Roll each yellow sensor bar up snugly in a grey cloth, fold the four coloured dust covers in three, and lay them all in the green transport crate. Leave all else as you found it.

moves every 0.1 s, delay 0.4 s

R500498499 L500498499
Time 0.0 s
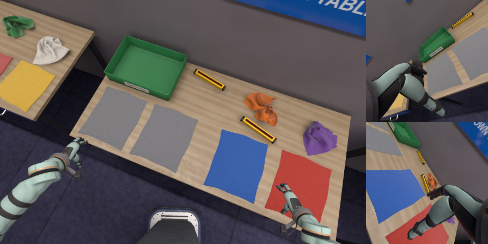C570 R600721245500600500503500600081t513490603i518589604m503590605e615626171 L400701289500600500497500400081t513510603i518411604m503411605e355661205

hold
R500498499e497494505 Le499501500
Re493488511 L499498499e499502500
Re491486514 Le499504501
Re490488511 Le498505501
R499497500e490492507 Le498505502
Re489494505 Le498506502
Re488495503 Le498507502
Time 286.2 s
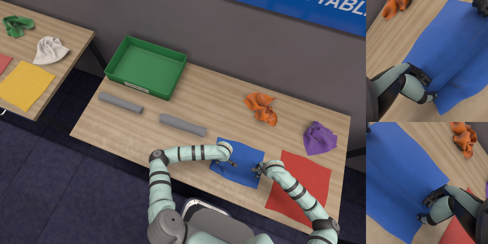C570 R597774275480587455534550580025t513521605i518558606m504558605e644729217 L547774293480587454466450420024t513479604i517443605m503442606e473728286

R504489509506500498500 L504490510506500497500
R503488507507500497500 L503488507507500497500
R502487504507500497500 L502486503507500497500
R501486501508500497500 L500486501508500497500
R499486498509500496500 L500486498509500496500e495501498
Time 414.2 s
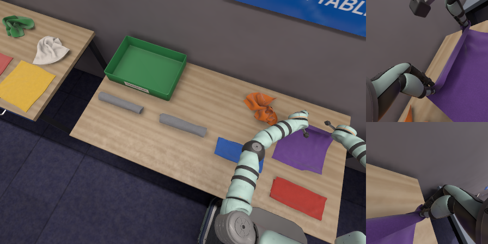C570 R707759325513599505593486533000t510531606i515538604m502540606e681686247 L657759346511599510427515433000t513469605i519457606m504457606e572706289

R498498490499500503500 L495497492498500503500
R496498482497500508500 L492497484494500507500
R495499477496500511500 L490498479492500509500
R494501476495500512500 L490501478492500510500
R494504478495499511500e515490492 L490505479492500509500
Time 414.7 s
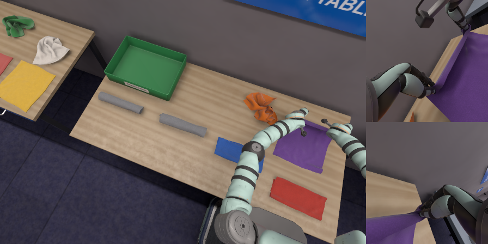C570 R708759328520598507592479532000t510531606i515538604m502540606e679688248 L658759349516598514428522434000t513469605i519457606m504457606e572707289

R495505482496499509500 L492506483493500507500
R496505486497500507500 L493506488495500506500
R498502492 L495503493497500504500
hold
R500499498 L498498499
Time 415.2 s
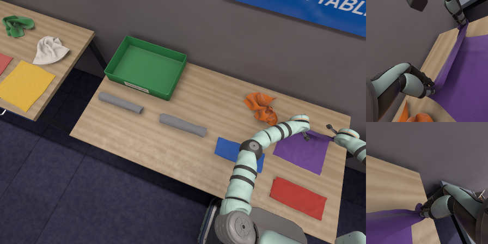C570 R704761317501600501594499533000t510531606i515538604m502540606e688680243 L654761338501600501426501433000t513469605i519457606m504457606e569706290

hold
hold
R500499497
R498500495499500502500 L496500497499500501500
R496502492499501503500 L494502495498501502500
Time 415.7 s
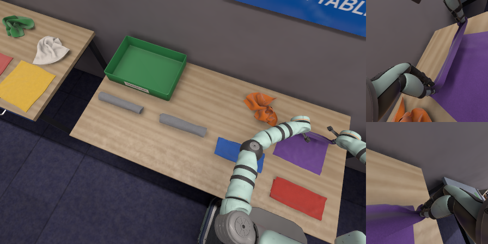C570 R703762316497600499594503533000t510531606i515538604m502540606e689680243 L653762337498600498426497433000t513469605i519457606m504457606e570706290

R494505489498501505500 L493504493496502504500
R492506487497501506500 L491506491495502505500e504499499
R492508486497501507500 L491508491496501505500
R491509485498501507500 L491509492496500505500
R491510486498500506500 L491510491496500506500
R491511487498499506500 L492511492496500505500
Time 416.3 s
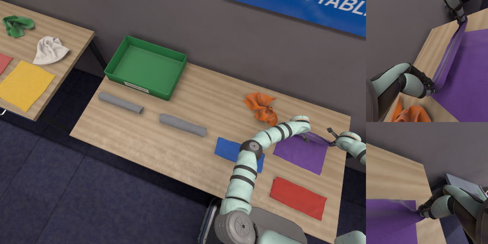C570 R701764312491600497595509531000t510531606i515539604m502540606e691680242 L651764334493600494425491435000t513469605i519457606m504457606e570706290

R493512490498500505500 L493512495496500504500
R496513493498500504500 L494513496497500504500
R498512496499499504500 L496512497498500503500
R500509498 L497509499499500502500
R500504498499500501500 L498504499
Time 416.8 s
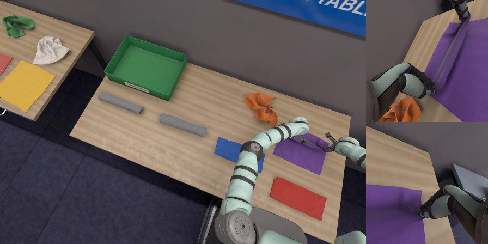C570 R696771305479598493593522529000t510531606i515539604m502540606e695682239 L647771330484598485426478436000t513469605i519457606m504457606e571708289

L498500499500500501500
hold
hold
hold
R500499499t504520493i501493497m502495497 Lt501482493i497510495m500504497
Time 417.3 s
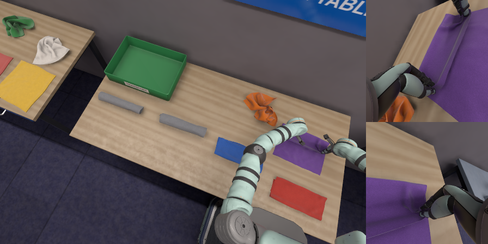C570 R695776305475596492592526529000t510531606i515539604m502540606e695686239 L646776330480597483427474437000t513469605i519457606m504457606e575710287

Rt503507497i502504500m501505499 Lt500494497i499499499m499495499
Rt503492499i502517502m500513499 Lt500508499i499487501m499486500
Rt502487499i502520501m500520500 Lt500513499i500484500m500488499
Rt501484499i501518500m500516499 L498498498t500516500i499483499m500487500
Rt500490499i501513499 Lt500509500i500491499
Rt500496500i501510500 Lm500496500
Ri500508500m500501500 Lm500499500
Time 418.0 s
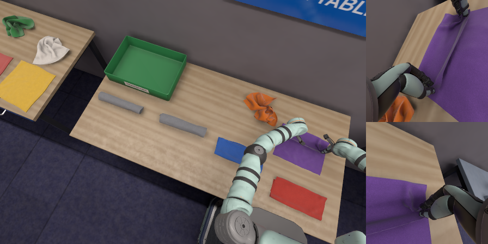C570 R695776305475596492592526529005t512530605i517547605m503548606e695686239 L646776330480597483427474437008t513470604i518451606m503449605e575710287

Li500501500
Rt500501500m500499500
Ri500504501
hold
hold
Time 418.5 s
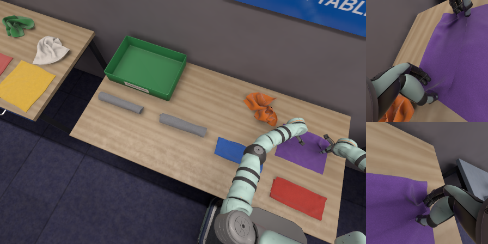C570 R695776305475596492592526529032t513517604i518562604m503561605e695686239 L646776329480597483427474437031t513482604i518439605m503439605e575710287

Ri500503501
hold
Ri500503501
hold
Ri501503501
hold
hold
Ri500503501
L500498499
hold
Ri500503501
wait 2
R499494498501499499500 L498492499501499499500
R498488498501498498500i500503500 L497486499501498498500
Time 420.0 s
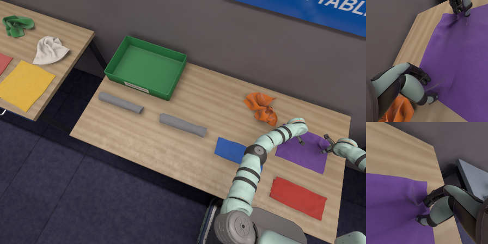C570 R695775305475597492592526529030t513518604i518561606m503561605e695686239 L646776329480597483427474437030t513482604i518440605m503439605e575710286

R498484499501497498500 L497483498502497497500
R498482499502495497500i500498499 L497482498503496497500
R498484500502493496500 L498484499503496497500
R499488501502492496500 L499488501503495496500
R500490503502491496500i500499500 L500490503503494496500
R500491505503490496500i500499500 L501491503504494497500
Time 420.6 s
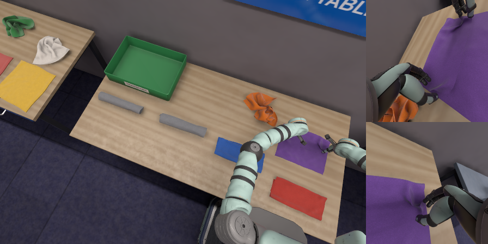C570 R695770305479598493591522535031t513518604i518563606m503560605e696680238 L646770330484598486429479433030t513482604i518440605m503439605e569707290

R500492506503488495500 L502492505504494497500
R501493507503486495500e500499500 L503493506504493497500
R502494509503484496500e500501501 L504494507504492497500
R502495510503484496500 L504496508504492497500
R502497508503487496500 L504497506504493497500
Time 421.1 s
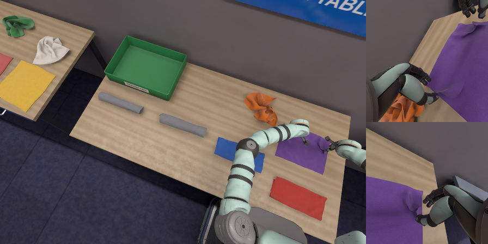C570 R696765307489599494585512552030t513518604i518561605m503560605e697677237 L647765332492599491436488424030t513482604i518440605m503439605e566705292

R501498506502490497500 L503497504503495498500
R500498503501494499500 L501498502
hold
L499498499
hold
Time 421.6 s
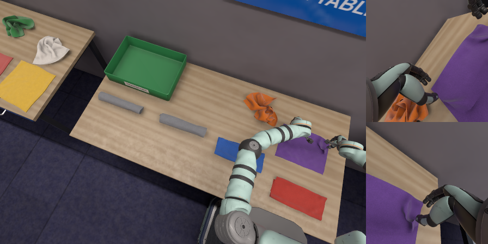C570 R697764312497600497569504573030t513518604i518561605m503560605e698677236 L650763336498600497446496416030t513482604i518440605m503439605e569705291

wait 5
R501500502501497499500t500502500i500498500 L500500501502498499500t500499500
R502502506503493498500t501506499i500495499m500498500 L501502503503497498500t500494500i500504500m500502500
R504505508504490497500t500501500i500498500m500499500 L502506504504495497500t500499500i500501500m500500501
R505508509504488496500t500506499i500496499m500498500 L503510504505494497500t500493499i500504499m500502499e510504494
R504511508504487497500t500498500i500502500m500500501 L502512505504493498500t500501500i500499500m500501500
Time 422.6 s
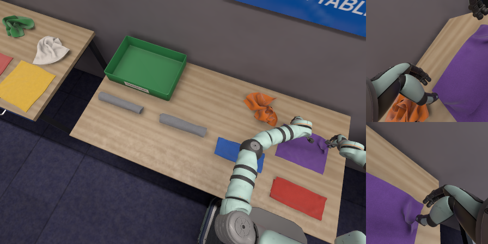C570 R698764313498600498566503575030t513518604i518560605m503560605e699678236 L650764337499600498447498415030t513482604i518440605m503439605e570705291

R503513506503487499500 L501513504502493499500m500501500
R503517504501488499500t500497501 L500517502501494499500t500503501
R502519502501489500500 L500519501501495499500
R500515501501493500500m500500499 L499516500501496500500
R499509499 L499510499
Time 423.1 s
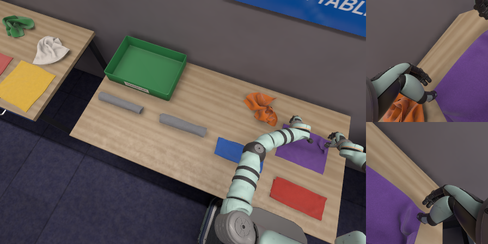C570 R700770318502600504548495588025t513521604i518558605m503559606e700685235 L652770340502600504457505410025t513479604i518442605m503441605e575708287

R499504498 L498504498500500500500
hold
hold
Lt500502500
Rt500502500i500498500m500498500 Lt500498500i500502500m500503500
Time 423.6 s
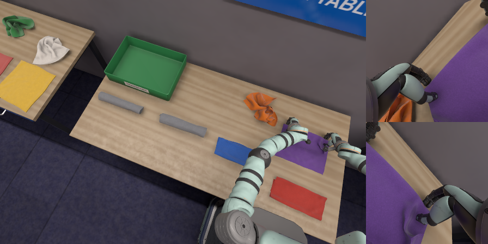C570 R701777319502600505538494592026t513520605i518559605m503559605e699691236 L653777341502600505462506408026t512480604i518441605m503441605e580712283

R499501498t500505500i500496500m500496500 L498501498t500496500i500504500m500505500
R498501497m500496500 L498501497i500504500m500505500
R498500497i500496500m500496500 L498501497t500496500i500504500m500505500
R499501498t500504500i500496500m500496500 L498501498i500504500m500505500
R499501498t500504500i500496500m500495500 L497501498t501497500i500504500m500505500
R498501496t500505500i500496500m500495500 L497502497t501497500i500504500m500506499
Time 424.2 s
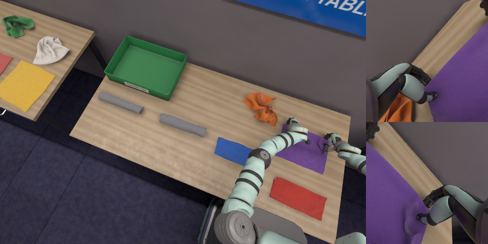C570 R701777319502600505538495592024t513522604i518558605m503558605e699691236 L652777341502600505462505408023t512478604i518443605m503443605e579712283

R498501496t500505500i500496500m500495500 L497502496t500497500i500505500m500506499
R499501496t500506500i500495500m500494500 Lt500497500i500505500m500507499
Rt500506500i500495500m500494500 L498502498t500497501i500506500m500505500
Rt500506500i500494500m500494500 Li500506500m500505500
Rt500507499i500494499m500494499 Lt500497501i500506500m500505500
